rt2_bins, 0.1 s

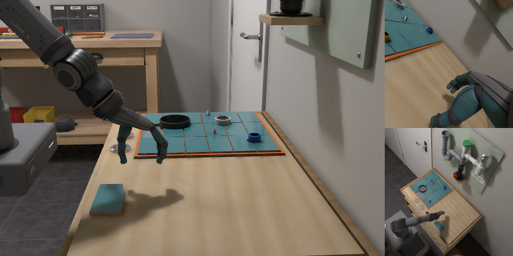R 423 -118 78, 4 -1 -100, 100 -2 4, 60, tips 13 3 105, 18 75 105, 4 76 105. Base. Camera 482 -928 406, 5 95 -31, 100 -6 0

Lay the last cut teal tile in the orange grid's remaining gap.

0 119 117 123 128 129 128 66 128 128 128 128 128 128 128 128 128 128 128 128
